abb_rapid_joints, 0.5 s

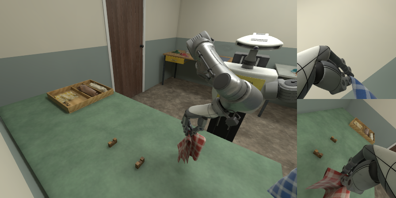R joints 123 28 -123 62 -67 99 -53, 670 -108 1029, -1 -3 -100, 3 -100 3, 0, tips 19 50 132, 25 62 136, 6 59 134, -11 55 132. L joints 74 84 -54 124 27 -45 78, 684 244 1237, 74 -20 -64, -62 17 -77, 0, tips 19 -52 131, 27 -61 136, 6 -51 132, -11 -53 131. Torso joints 604. Base. Camera 1102 -21 1410, -71 -50 -50, -59 81 3
T_ROB_R: MoveAbsJ [123.2,28.3,-123.1,61.8,-66.9,99.0,-52.8], vmax, fine, tool0;
T_ROB_R: g_MoveTo 0.0;
T_ROB_R: Set_thumb [18.6,49.7,131.7];
T_ROB_R: Set_index [25.4,61.8,136.0];
T_ROB_R: Set_middle [6.2,58.6,134.2];
T_ROB_R: Set_ring [-11.1,54.7,131.6];
T_ROB_L: MoveAbsJ [73.8,83.8,-53.9,124.4,26.8,-45.0,77.5], vmax, fine, tool0;
T_ROB_L: g_MoveTo 0.0;
T_ROB_L: Set_thumb [19.0,-51.6,131.3];
T_ROB_L: Set_index [26.6,-61.2,136.3];
T_ROB_L: Set_middle [5.5,-51.4,131.6];
T_ROB_L: Set_ring [-11.4,-53.1,131.2];
Set_torso [604.2];
Set_base [0.0,0.0,0.0];

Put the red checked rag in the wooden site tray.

T_ROB_R: MoveAbsJ [122.3,31.2,-125.7,59.9,-67.7,97.9,-57.1], vmax, fine, tool0;
T_ROB_R: g_MoveTo 0.5;
T_ROB_R: Set_thumb [20.6,71.6,120.6];
T_ROB_R: Set_index [22.0,42.8,128.0];
T_ROB_R: Set_middle [5.9,51.7,131.0];
T_ROB_L: MoveAbsJ [73.6,83.9,-53.8,124.4,26.6,-44.9,77.7], vmax, fine, tool0;
T_ROB_L: Set_thumb [21.0,-72.7,120.2];
T_ROB_L: Set_index [21.5,-41.4,128.0];
T_ROB_L: Set_middle [5.5,-50.0,130.8];
T_ROB_L: Set_ring [-11.4,-53.0,131.2];
Set_torso [605.1];
Set_base [0.0,-0.1,0.0];
